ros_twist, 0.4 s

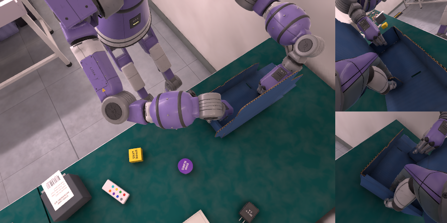R 505 9 41, -1 -25 -97, 6 97 -25, 9, tips 15 28 124, 16 60 124, 7 44 68, -10 41 60. L 545 235 46, 3 0 -100, 5 100 0, 0, tips 17 -42 123, 17 -54 124, 6 -45 63, -10 -43 56. Base. Camera 674 -244 830, -36 16 -92, 61 79 -10

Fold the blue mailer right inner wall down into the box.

right_twist: {linear: {x: -0.001, y: -0.003, z: -0.023}, angular: {x: 0.06, y: 0.00, z: 0.00}}
right_gripper: {position: 0.000}
right_thumb: {thumb_x: -0.001, thumb_y: 0.012, thumb_z: -0.008}
right_index: {index_x: -0.001, index_y: -0.009, index_z: -0.003}
right_middle: {middle_x: 0.000, middle_y: 0.003, middle_z: -0.001}
right_ring: {ring_x: 0.000, ring_y: 0.002, ring_z: -0.005}
left_twist: {linear: {x: 0.000, y: 0.000, z: 0.000}, angular: {x: 0.00, y: 0.00, z: 0.00}}
left_gripper: {position: 0.000}
left_thumb: {thumb_x: 0.000, thumb_y: 0.000, thumb_z: 0.000}
left_index: {index_x: 0.000, index_y: 0.000, index_z: 0.000}
left_middle: {middle_x: 0.000, middle_y: 0.000, middle_z: 0.000}
left_ring: {ring_x: 0.000, ring_y: 0.000, ring_z: 0.000}
cmd_vel: {linear: {x: 0.000, y: 0.000}, angular: {z: 0.000}}
